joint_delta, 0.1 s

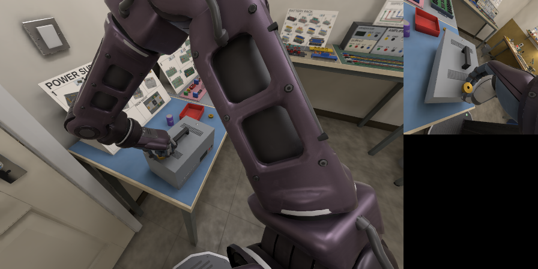R joints 137 0 -140 109 127 -78 164, 407 -79 131, 0 1 -100, -9 -100 -1, 25, tips 12 20 105, 20 58 105, 5 58 105, -8 33 56, -18 32 50. Torso joints 600. Base. Head -31 46. Camera 120 -43 483, 60 -36 -72, -51 -86 0

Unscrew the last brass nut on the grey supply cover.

R500501500501498501498494t500506500i500495500m500495500r500500499l500500500 B500500500
